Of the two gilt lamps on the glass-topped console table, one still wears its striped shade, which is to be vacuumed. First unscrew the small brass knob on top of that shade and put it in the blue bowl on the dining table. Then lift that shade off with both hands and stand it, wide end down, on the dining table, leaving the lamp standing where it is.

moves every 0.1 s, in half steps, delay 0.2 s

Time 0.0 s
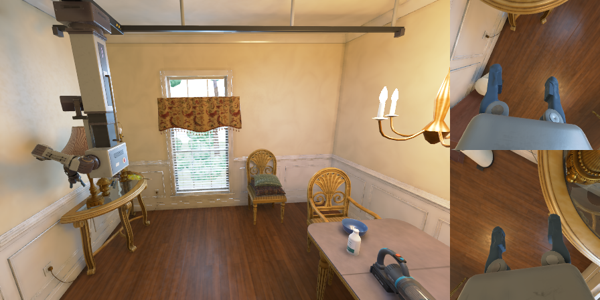C514 R213697681474592471430502571072e208592706 L194660603487594530594502534072e202570541

hold
B495499502
B484498508
B469496517
B455493524
B445491529
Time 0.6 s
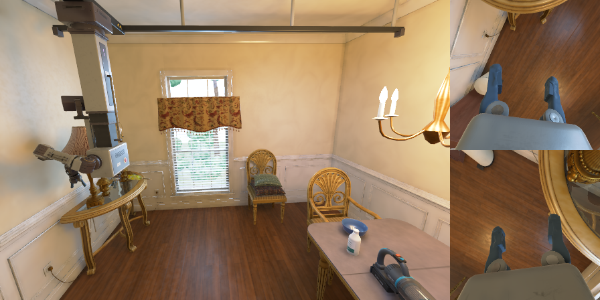C514 R215697681474592470428502570072e210592706 L197660603487594530594502535072e205570541

B441491531
B443491531
B450492527
B462494520
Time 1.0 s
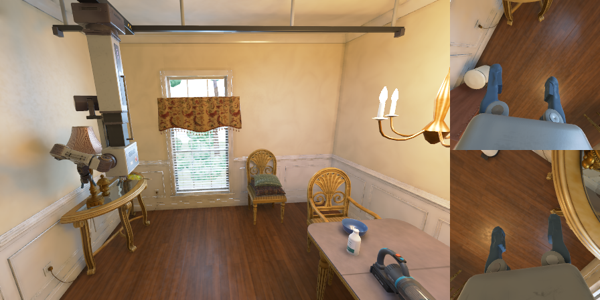C514 R232697682477592468423503564072e222592706 L220660602485594529590502543072e231570541

B477497512
hold
hold
hold
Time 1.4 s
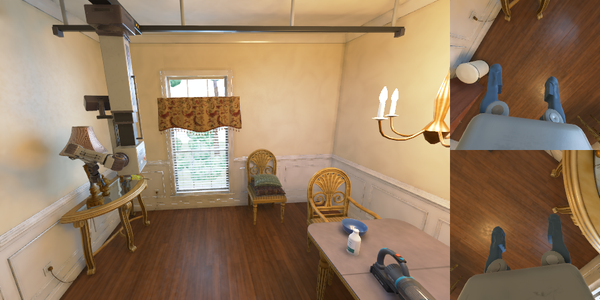C514 R242698683479592467420502560072e233592707 L235660603483594528588502548072e252570543

hold
hold
hold
R478502513496500498473
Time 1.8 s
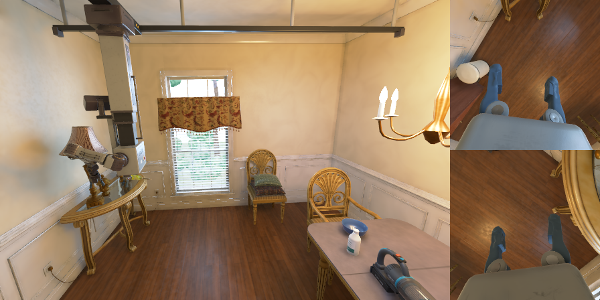C514 R241697683478592467420502560072e232592707 L234660603483594528588502548072e251570543

R455506529491498493500
R431504553490500487500
R423500574491502482500
R421488594497506476500
R425478608503512470500
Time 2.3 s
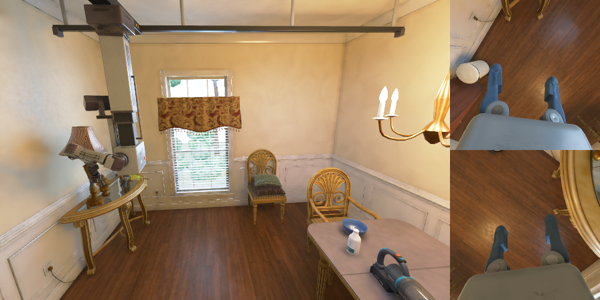C514 R236698686481591464420507559058e232590706 L234660603483594528588502548072e251570543

R433464617508518467500
R442452621514522466500
R452442618517526466500
R460434612520530467500
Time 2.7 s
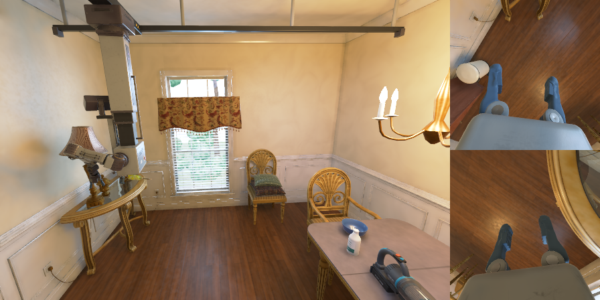C514 R224695702493593464425519563045e232587706 L234660603483594528588502548072e251570543

R467426604519534470500
R471420596520536472500
R476416589520536474500
R479412582521538476500
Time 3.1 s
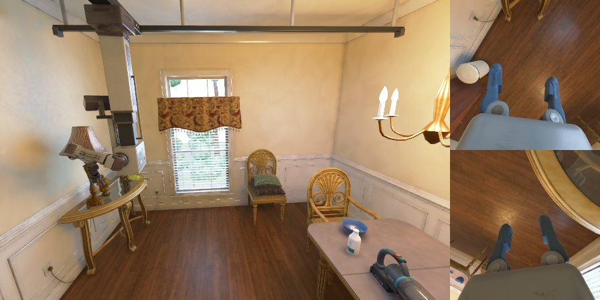C514 R217685720505596473439525576045e234582707 L234660603483594528588502548072e251570543

R484406575520540479500
R486402569521540480500
R488398561520542483500
R489396556520542486500
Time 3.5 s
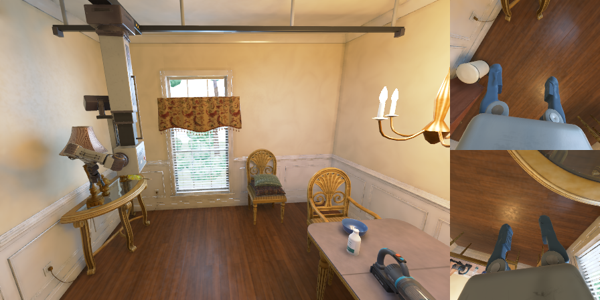C514 R213671734514597482460522589045e237576707 L234660603483594528588502548072e251570543

R491394547519544489500
R492392542517544490500
R496390535516544492500
R495388531517544494500
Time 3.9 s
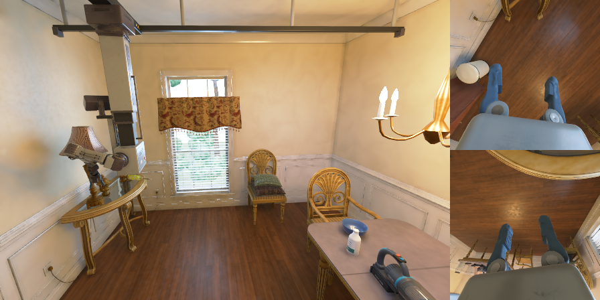C514 R211655744518598489484514598045e240570707 L234660603483594528588502548072e251570543

R497386525517546497500
R498386520517546497500
R499384514516546500500
R501384509515546502500
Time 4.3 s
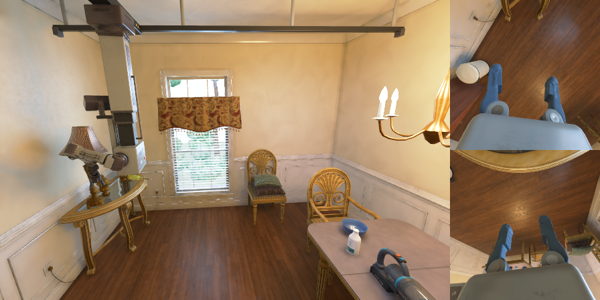C514 R210637749519598493509505599045e243563705 L234660603483594528588502548072e251570543

R502384503515546505500
R502384499514546508500
R504384495515544510500
R504384491513544511500e516466469
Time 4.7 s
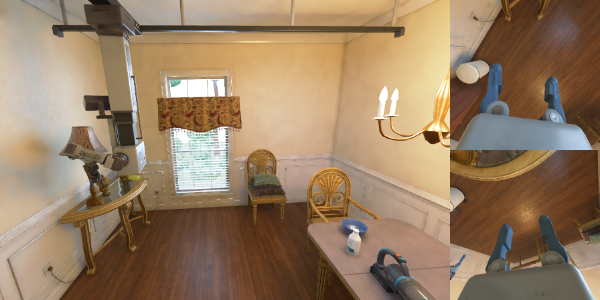C514 R210618751517599497534497594045e246556702 L234660603483594528588502548072e251570543

R506384487513544513500e511470468
R506386483512544516500e508474467
R507388477513542518500e510472466
R510390473511542519500e507476465
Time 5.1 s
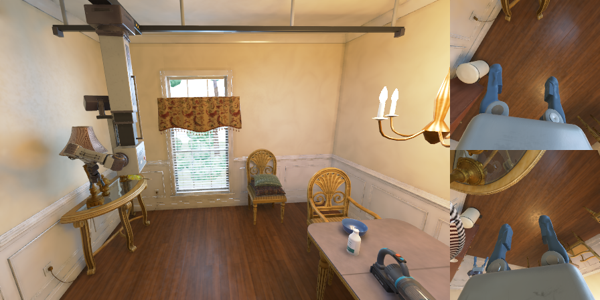C514 R211599750510599502557493582045e250550698 L234660603483594528588502548072e251570543

R510390471512542521500e508476463
R511390468512540523500e511476463
R513392464512538523500e510478462
R515398463510536524500e511478463
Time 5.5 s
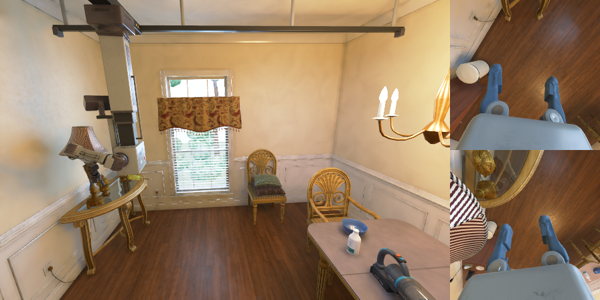C514 R212581747500600507575496566045e252546692 L234660603483594528588502548072e251570543

R513410464509532523500
R512424469508528521500
R508450479
R504474488502510508500
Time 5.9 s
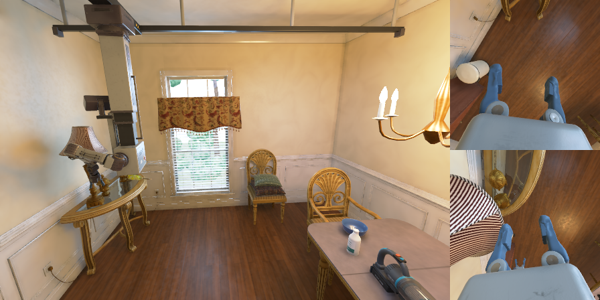C514 R214564741488598514587504548045e254542687 L234660603483594528588502548072e251570543

hold
hold
hold
hold
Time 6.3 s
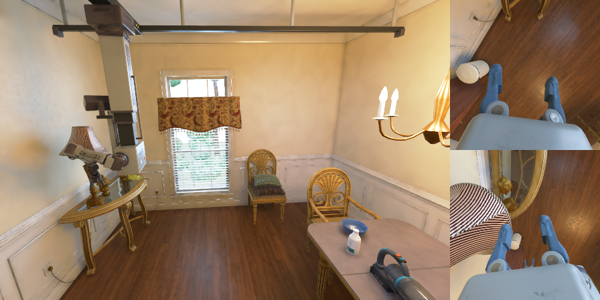C514 R215558738483597517591509541045e255540684 L234660603483594528588502548072e251570543

R500496500 L500496500
R500486500e500486500 L500486500e500486500
R500470500e500470500 L500470500e500470500
R500452500e500454500 L500452500e500452500
R500436500e497448502 L500436500e503440498
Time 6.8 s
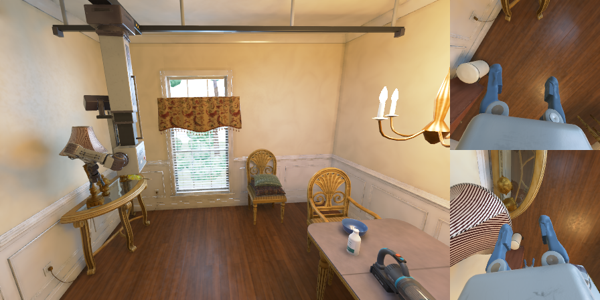C514 R216557738483597517591508541045e255540684 L234659603483594528588502548072e252569543

R500432500e497446502 L500432500e503436498
R500436500e498444501 L500436500e502438499
R501440502e498444501 L500440500e500440500
R500442500e500442500 L500442500e500442500
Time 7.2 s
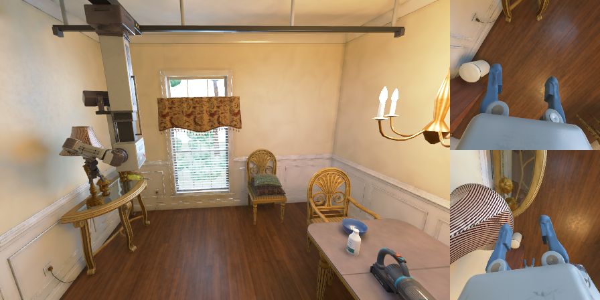C514 R215547738483597517591508541045e255533684 L234649603483594528588502548072e252561543

R498442501e500442500 L500444500e500442500
R498444501e500442500 L500444500e500444500
R500444500e500442500 L500444500e500444500
R500450500e503440498 L500450500e497448502
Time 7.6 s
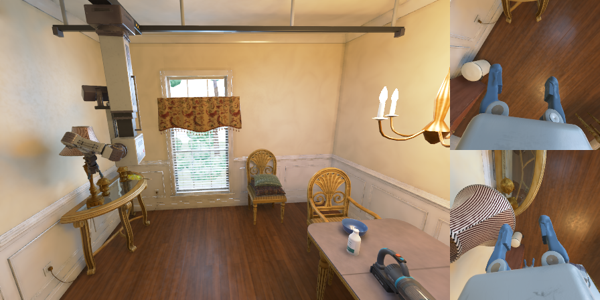C514 R215538738483597517591508541045e255523684 L234640603483594528588502548072e252551543

R500464500e505446497 L500464500e495458503
R500480500
L500492500
hold
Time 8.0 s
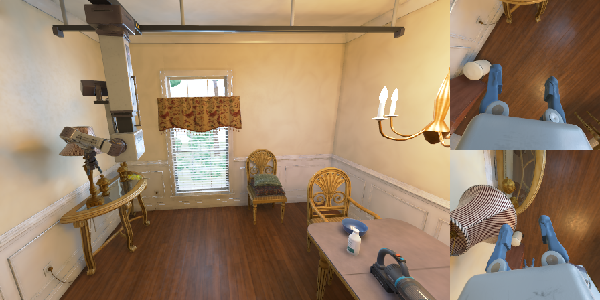C514 R215530738483597517591508541045e255514684 L234632603483595528588502548072e252543543

hold
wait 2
B501499502
B500496510
B500490523
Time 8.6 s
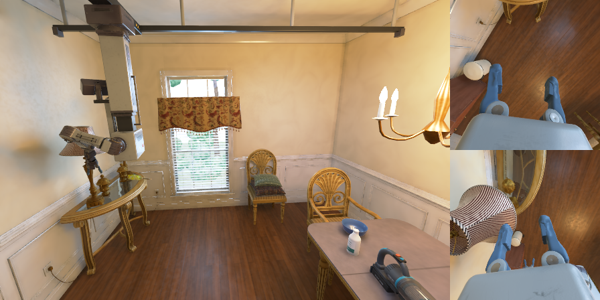C514 R215530738483597517591508541045e255512684 L234632603483594528588502548072e251541543

B500483538
B500477551
B500473562
B501470570
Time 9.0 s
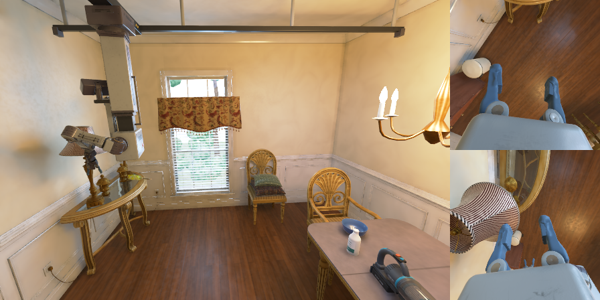C514 R207530736482597516588508547045e250512684 L234632602481594527585502553072e255541544

B501467576
B501466578
B501466578
B501467574
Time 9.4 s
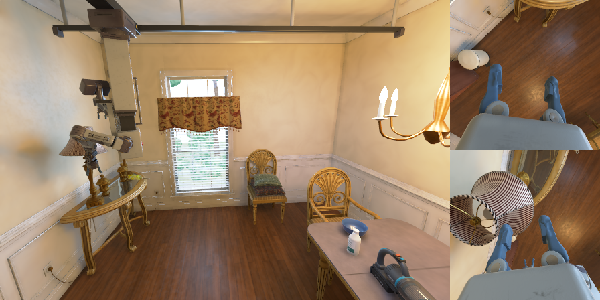C514 R182530726479597513577508563045e235512684 L234632600476594523573502568072e266541547

B501470568
B501474560
B501479549
B500485536
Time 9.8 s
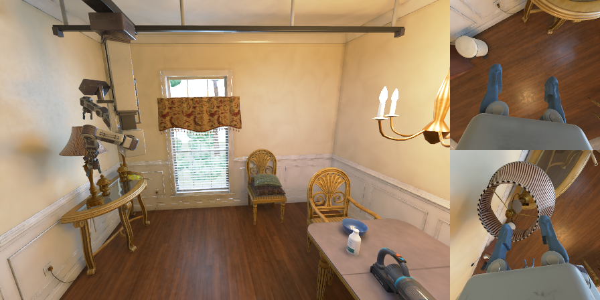C514 R157530710477597508562508578045e217512680 L235632598472594517557502582072e278541553

B501492522
hold
hold
hold
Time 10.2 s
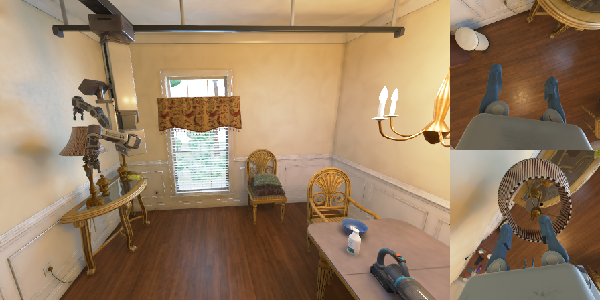C514 R146530699476597505553508584045e209512676 L236632597470594514547502588072e283541557

hold
hold
R502508503498508497489
R506516506496516493500
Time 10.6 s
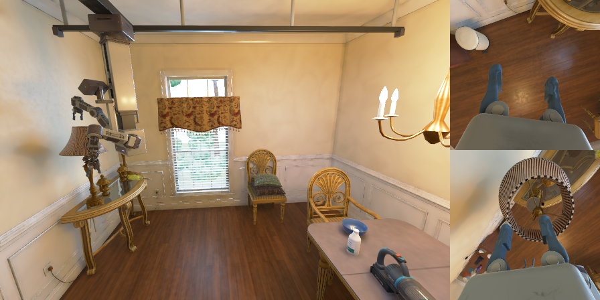C514 R146530699476597505553508585045e209512676 L236632596470594514547502588072e283541556

R509528511494526490500
R513534513495532487500
R514538515493536485500
R515542517492540484500
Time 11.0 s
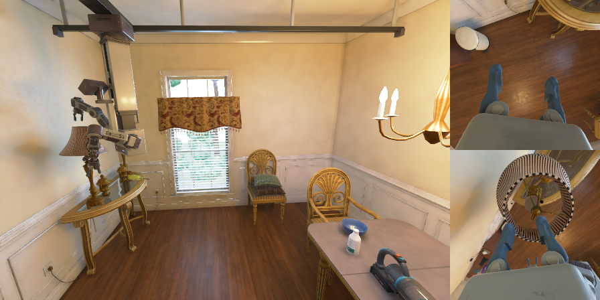C514 R147532700480598505560508579034e208513676 L236632596470594514547502588072e283541556

R514548515491540482500
R512552512490542483500
R507556508492538484500
R505556504493534485500
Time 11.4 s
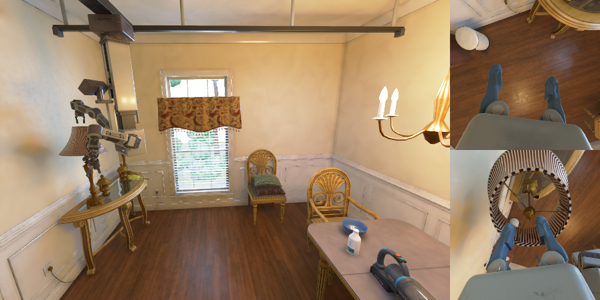C514 R149539702490599504576505564034e206514676 L236632596470594514547502588072e283541556

R503550501496526489500
R503542501495520491500
R502530499497514495500
R500522500
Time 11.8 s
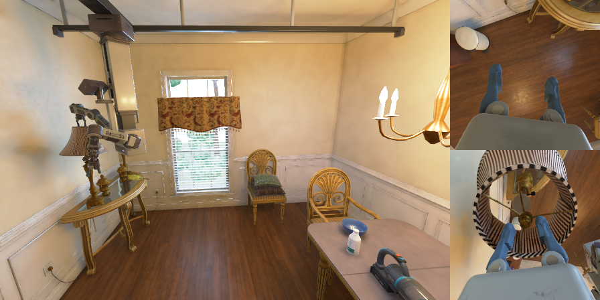C514 R150548703498600501587501549034e202517676 L236632596470594514547502588072e283541556

R500514500499504498500
hold
hold
hold
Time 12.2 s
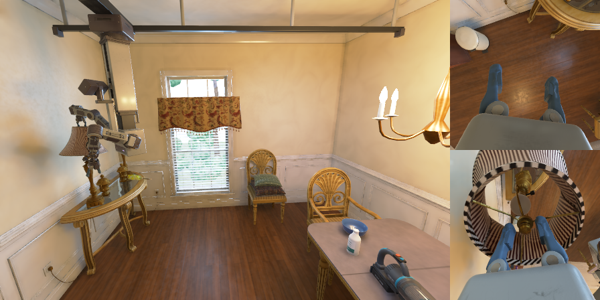C514 R150551703500600500589500545034e201518677 L236632596470594514547502588072e283541556

R500504500500500500466
R500506500
hold
hold
hold
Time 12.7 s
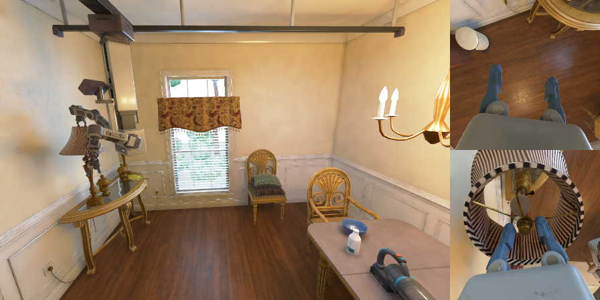C514 R150551703500600500590500544031e201518677 L236632596470594514547502588072e283541556

hold
R500504500
R500506500
R500510500
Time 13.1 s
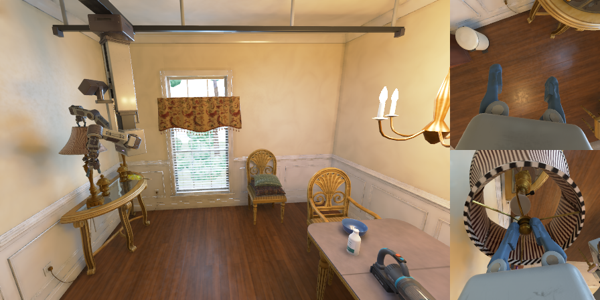C514 R150552703500600500590500545016e201518677 L236632596470594514547502588072e283541556

R500516500500498500500
R500518500500486500500
R500518500500468500500
R500518500499446498500
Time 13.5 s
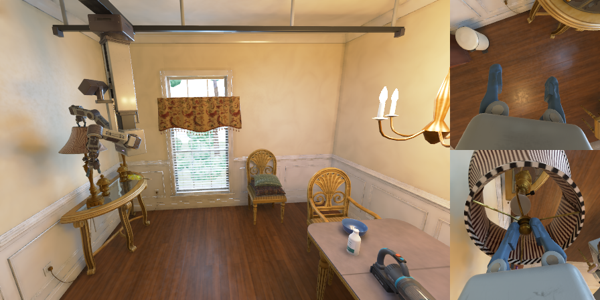C514 R150552703500600500589500545016e201518677 L235632597470594514547502588072e283541556

R500518500499426498500
R500518500499406498500
R500518500497390499500
R500518500497372499500
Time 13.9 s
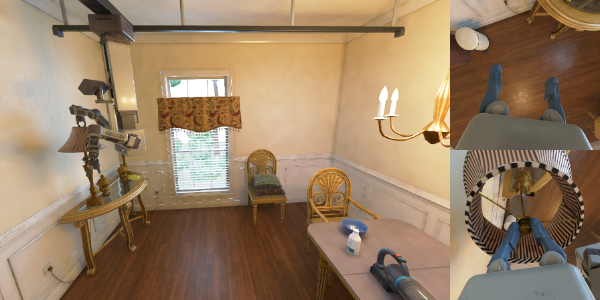C514 R150552703500600501577499564015e203516678 L235632597470594514547502588072e283541556

R500518500497360499500
R501518502500352500500
R501516502500350500500
R501516502500350500500
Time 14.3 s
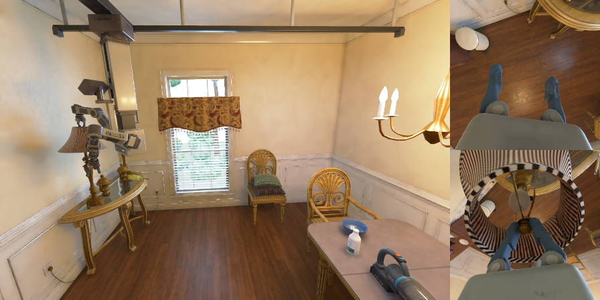C514 R149552703500600500523500597015e207513681 L235632597470594514547502588072e283541556

R501516502500350500500
R501518502500350500500
R501518502500350500500
R501518502500350500500e507498508
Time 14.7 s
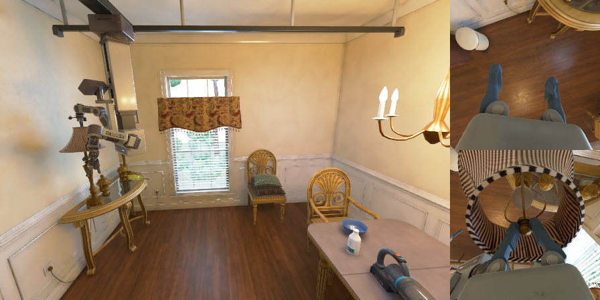C514 R150552703500600500445500584015e212511683 L235632596470594514547502588072e283541556

R499518503500350500500e501500506
R499518503500350500500e498502504
R499518503500350500500e499500505
R499518503500350500500e500500504
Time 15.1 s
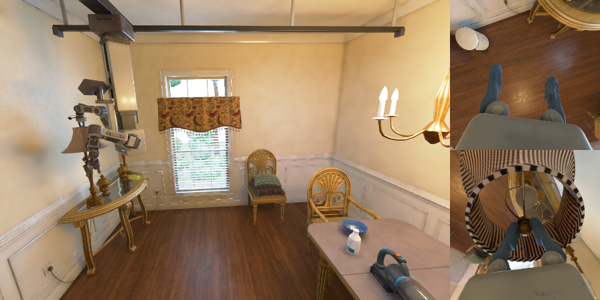C514 R150552703500600500402500517015e214510683 L235632596470594514547502588072e283541556

R499518503500350500500e500500504
R499518503500350500500e500502504
R498518501500350500500e499502505
R498518501500350500500e499500505
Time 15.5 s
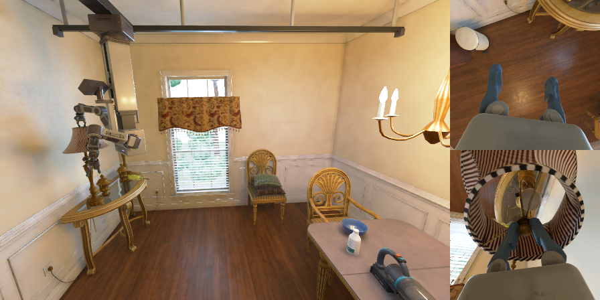C514 R150552703500600500420500440015e214510683 L235632597470594514547502588072e283541556

R498518501500350500500e499500505
R498518501499350498500e499500505
R498518501501350497500e498502504
R498516501500350500500e499502503
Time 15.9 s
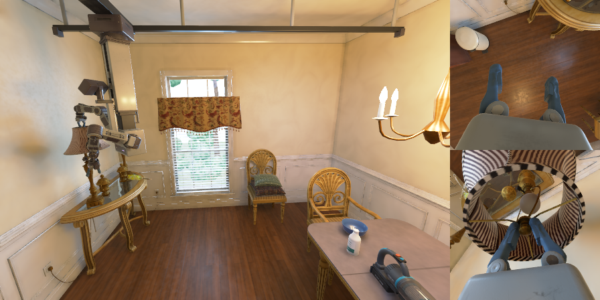C514 R150552703499600500488500401015e214509684 L235632597470594514547502588072e283541556

R498516501500350500500e499502503
R498514501500350500500e499500503
R498512501500350500500e499500503
R498510501500350500500e499500503
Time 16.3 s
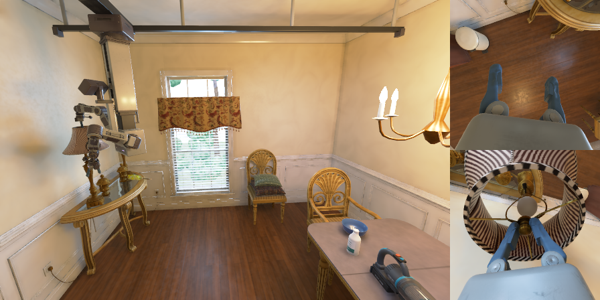C514 R150552703500600500564500423015e214510684 L235632597470594514547502588072e283541556

R498510501500350500500e501500502
R500508500500350500500e501500502
R500508500500350500500e501500502
R499506498500350500500e501500502
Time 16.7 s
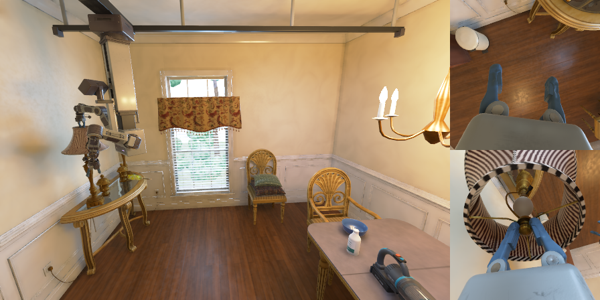C514 R150552703500600500600500494015e214510684 L236632596470594514547502588072e283541556

R496504500499356498500
R496504500501394497500
hold
R497504499500474500500
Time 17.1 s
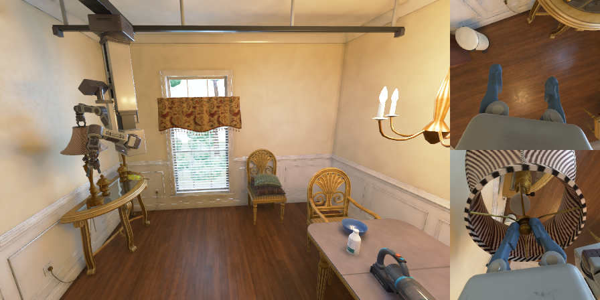C514 R150552703500600500573500568015e214510684 L236632597470594514547502588072e283541556

hold
hold
hold
R498504501500500500519
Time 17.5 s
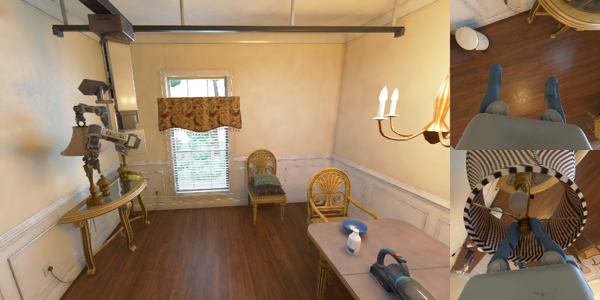C514 R149552703501600500553499585015e214510684 L236632596470594514547502588072e284541556

hold
hold
hold
hold
hold
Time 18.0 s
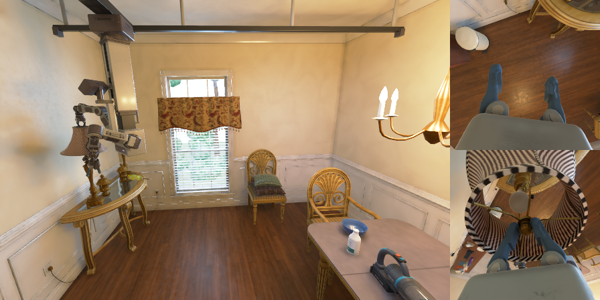C514 R149552703501600500553499585020e214510684 L236632596470594514547502588072e284541556

hold
hold
R504502502500508500500
R505494501500522500500
R505490501499552503500
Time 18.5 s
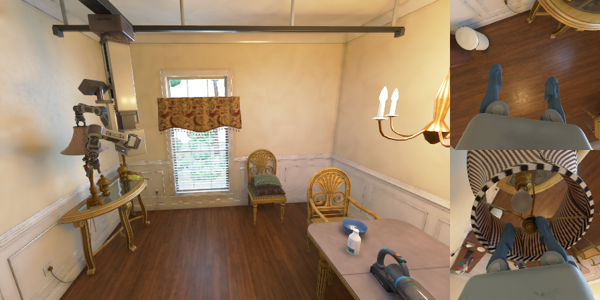C514 R149551703501600500552499585034e214510684 L236632596470594514547502588072e283541556

R504490502499590503500
R501492502501620502500
R500498500500638500500
R500500500500644500500
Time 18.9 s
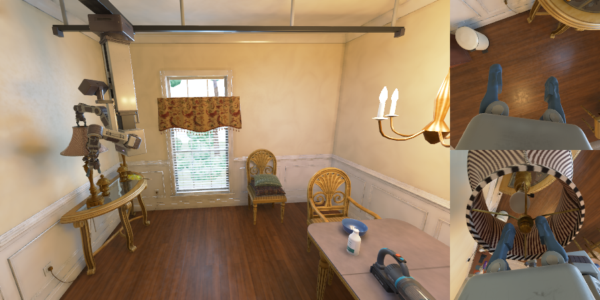C514 R150550703500600500571500571034e214510684 L236632596470594514547502588072e284541556

R500500500500644500500
R500500500500644500500
R500500500500644500500
R500500500500646500500e463520480
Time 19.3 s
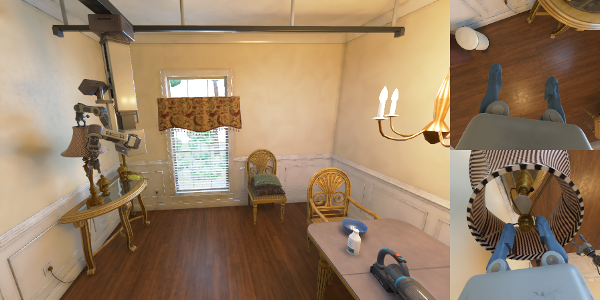C514 R150550703500600500600500501034e212511682 L236632596470594514547502588072e284541556

R500502500499646498500
R499502498499646498500
R499502498499644498500
R499500498502644499500
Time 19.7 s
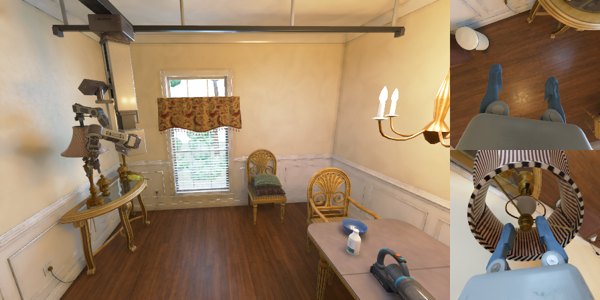C514 R150550703499600500570500429034e207513680 L236632596470594514547502588072e283541556

R500500500502644499500e481514488
R500502500500644500500e492508495
R500502500500646500500e501500502
R500502500500646500500e500500500
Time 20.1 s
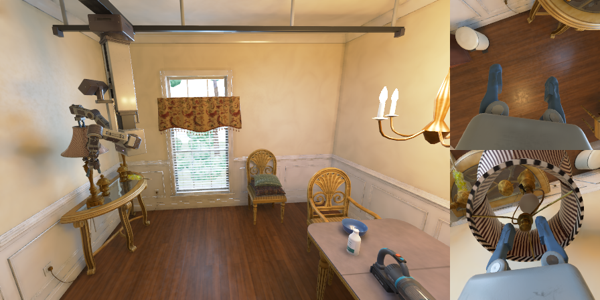C514 R150550703500600500498500400034e201517677 L236632596470594514547502588072e283541556

R500500500500646500500e500498500
R500500500500646500500e501498502
R500500500500646500500e500500500
R500500500500646500500e503500501
